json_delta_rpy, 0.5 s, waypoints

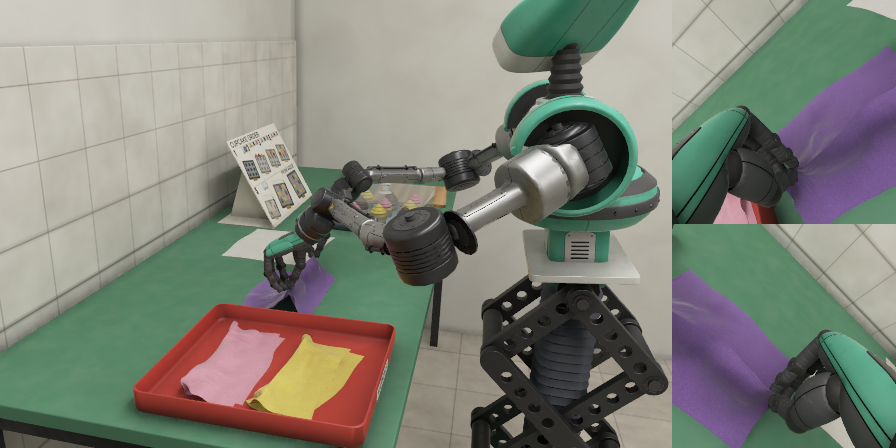R 565 -105 68, 2 2 -100, 99 14 3, 0, tips 16 31 123, 21 44 123, 5 43 124, -13 47 122, -28 49 109. L 565 93 68, 2 -2 -100, -100 9 -2, 0, tips 15 -35 123, 21 -47 124, 4 -44 124, -13 -47 121, -28 -49 109. Base. Camera 182 1235 585, 22 -93 -30, -97 -24 2

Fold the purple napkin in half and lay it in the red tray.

{"right": {"position": {"x": -4.3, "y": 0.0, "z": 69.8}, "rotation": {"roll": 0.0, "pitch": 0.1, "yaw": 0.0}, "thumb": {"thumb_x": 3.9, "thumb_y": 33.0, "thumb_z": -15.2}, "index": {"index_x": -2.9, "index_y": -18.1, "index_z": -10.2}, "middle": {"middle_x": -0.1, "middle_y": -7.1, "middle_z": -4.3}, "ring": {"ring_x": 0.0, "ring_y": 0.7, "ring_z": 0.0}, "little": {"little_x": 0.1, "little_y": 0.0, "little_z": 0.0}}, "left": {"position": {"x": -4.0, "y": 1.0, "z": 68.8}, "rotation": {"roll": 0.0, "pitch": 0.1, "yaw": 0.0}, "thumb": {"thumb_x": 5.1, "thumb_y": -32.6, "thumb_z": -16.1}, "index": {"index_x": -3.6, "index_y": 20.4, "index_z": -10.5}, "middle": {"middle_x": 1.0, "middle_y": 7.6, "middle_z": -4.6}, "ring": {"ring_x": 0.0, "ring_y": -0.7, "ring_z": -0.3}, "little": {"little_x": 0.1, "little_y": 0.0, "little_z": 0.0}}}
